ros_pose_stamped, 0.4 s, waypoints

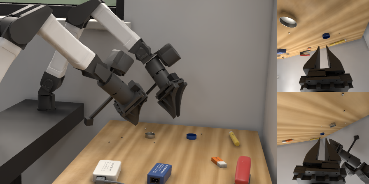R 419 122 889, 52 58 -62, -50 80 34, 16. L 534 283 878, 63 -32 -71, 49 87 5, 21. Camera 664 -1249 1272, -16 97 -20, 98 17 3
right_pose: {position: {x: 0.4188, y: 0.1216, z: 0.8888}, orientation: {x: -0.179, y: 0.883, z: 0.260, w: 0.348}}
right_gripper: {position: 0.0160}
left_pose: {position: {x: 0.5342, y: 0.2833, z: 0.8783}, orientation: {x: 0.246, y: 0.892, z: -0.075, w: 0.372}}
left_gripper: {position: 0.0214}

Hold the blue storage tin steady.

right_pose: {position: {x: 0.4765, y: 0.1743, z: 0.8523}, orientation: {x: -0.373, y: 0.807, z: 0.186, w: 0.418}}
left_pose: {position: {x: 0.6090, y: 0.2871, z: 0.8599}, orientation: {x: 0.310, y: 0.834, z: -0.098, w: 0.446}}
